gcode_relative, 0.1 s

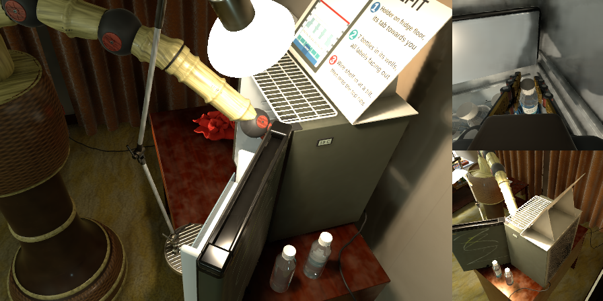R 769 -731 1018, 69 -51 -51, -60 -80 -1, 31. Base. Camera 29 -1134 1780, 46 56 -69, 80 -60 5

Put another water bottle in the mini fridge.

G91 G1 X0.0 Y0.5 Z-4.4 A0.0 B0.0 C0.0 S20.1
